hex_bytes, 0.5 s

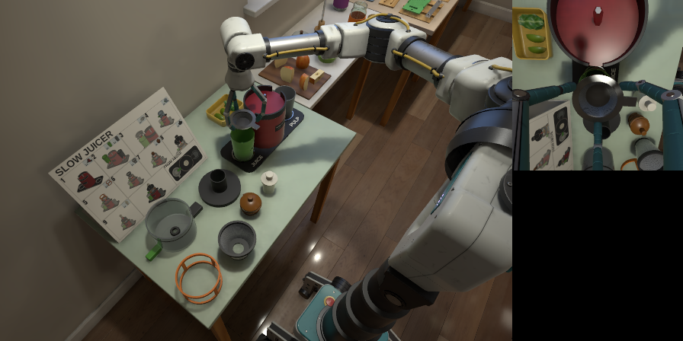R -47 790 751, 1 100 -1, 42 -1 -91, 82, tips 0 -46 199, 41 24 199, -41 24 199. Base. Camera 990, 0 82 57, 100 0 0

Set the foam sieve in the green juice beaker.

7F87EE93D8008008009DF800800800800800800800800800800800800
